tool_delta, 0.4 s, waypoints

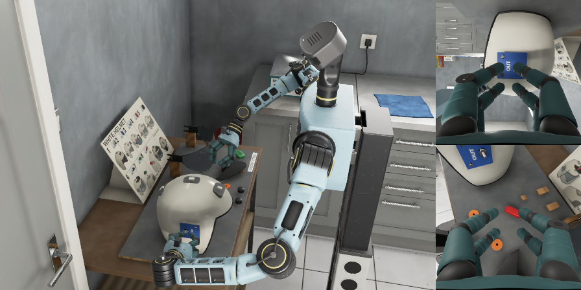R 7 1044 1594, -46 68 -57, -81 -6 58, 28, tips 19 -22 131, 19 22 131, -19 22 131, -19 -22 131. L -89 1031 1118, 21 34 92, -98 0 22, 11, tips 19 14 131, 19 -14 131, -19 -14 131, -19 14 131. Base. Camera 1189, 0 52 85, 100 -1 0

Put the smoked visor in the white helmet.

R483568419531452477501t500500500i500500500m500500500r500500500 L500500500500500500501t500500499i500500500m500500501r500501500 B500500500
